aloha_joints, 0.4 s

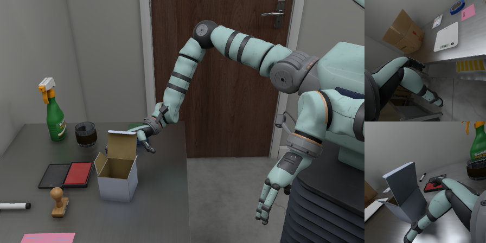R joints 5 105 -48 101 88 47 66, 462 -527 71, 72 61 -34, 65 -76 0, 81, tips 13 -31 89, 18 110 89, 3 111 91. L joints 118 34 -84 110 102 -103 135, 465 -48 194, 0 0 -100, -100 0 0, 81, tips 13 10 103, 18 -89 104, 3 -89 105. Torso joints 190. Camera 950 167 687, -61 -60 -52, -69 72 -1
[2.059, 0.601, -1.465, 1.914, 1.786, -1.790, 2.360, 1.00, 0.013, 0.010, 0.103, 0.018, -0.089, 0.104, 0.003, -0.089, 0.105, 0.079, 1.841, -0.836, 1.768, 1.530, 0.814, 1.148, 1.00, 0.013, -0.031, 0.089, 0.018, 0.110, 0.089, 0.003, 0.111, 0.091, 0.190]

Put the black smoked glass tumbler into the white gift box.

[2.057, 0.601, -1.465, 1.915, 1.784, -1.789, 2.361, 1.00, 0.013, 0.010, 0.103, 0.018, -0.089, 0.104, 0.003, -0.089, 0.105, 0.175, 1.692, -0.799, 1.743, 1.666, 0.665, 0.986, 1.00, 0.013, -0.031, 0.089, 0.018, 0.110, 0.089, 0.003, 0.111, 0.091, 0.190]
